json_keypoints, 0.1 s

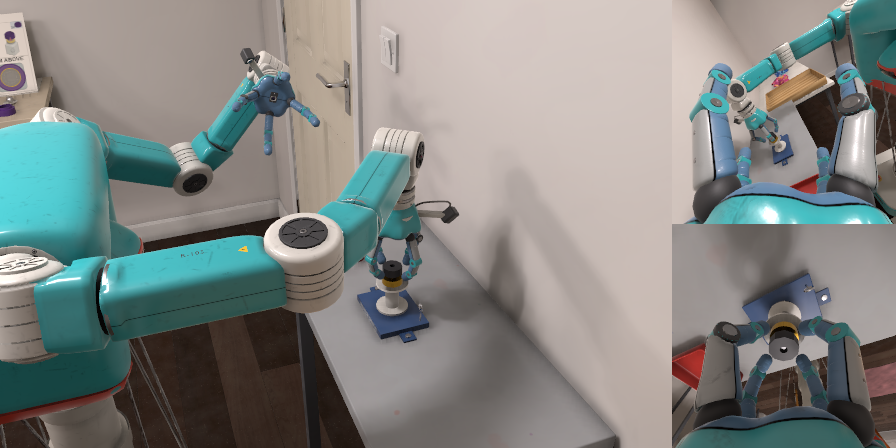R 566 -100 103, -1 2 -100, -94 -33 0, 46, tips 0 -30 123, 30 0 123, 0 30 123, -29 0 123. L 441 149 309, -17 -98 -7, -95 14 30, 126, tips 0 73 123, 73 0 123, 0 -73 123, -73 0 123. Base. Camera 211 -918 711, 26 82 -51, 95 -32 -4
{"right": {"points": [567.9, -102.9, 222.9, 597.5, -89.2, 102.8, 535.3, -110.9, 103.1], "thumb": [0.0, -29.6, 122.8], "index": [29.9, 0.0, 122.8], "middle": [0.0, 29.7, 122.9], "ring": [-29.3, 0.0, 122.6]}, "left": {"points": [460.8, 266.9, 317.3, 371.8, 159.0, 330.5, 509.9, 138.8, 287.3], "thumb": [0.0, 72.7, 123.1], "index": [72.8, 0.0, 123.1], "middle": [0.0, -72.8, 123.1], "ring": [-72.8, 0.0, 123.1]}, "base": [0.0, 0.0, 0.000]}

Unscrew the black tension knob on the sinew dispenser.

{"right": {"points": [568.6, -102.7, 222.3, 599.0, -105.8, 101.6, 533.6, -94.5, 103.1], "thumb": [0.0, -29.4, 122.8], "index": [29.8, 0.0, 122.8], "middle": [0.0, 30.2, 122.8], "ring": [-29.7, 0.0, 122.6]}, "left": {"points": [460.8, 266.8, 317.2, 371.8, 158.9, 330.4, 510.0, 138.7, 287.3]}, "base": [0.1, 0.0, 0.000]}
